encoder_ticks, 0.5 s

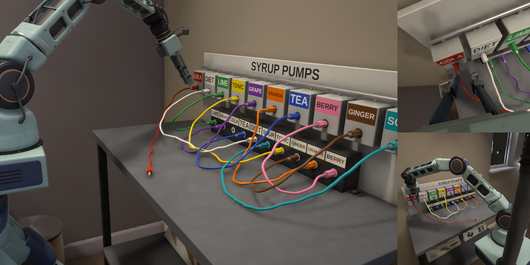R joints -28 43 13 62 -35 56 56, 675 343 1058, 51 -4 -86, -9 -100 -1, 27. Torso joints 336. Base. Camera 49 -891 1221, 47 84 -27, 88 -48 2
1726,2536,2196,2754,1654,2685,2687,27,336,0,0,2048

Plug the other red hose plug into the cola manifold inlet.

1678,2424,2106,2958,1643,2701,2959,27,336,0,0,2048
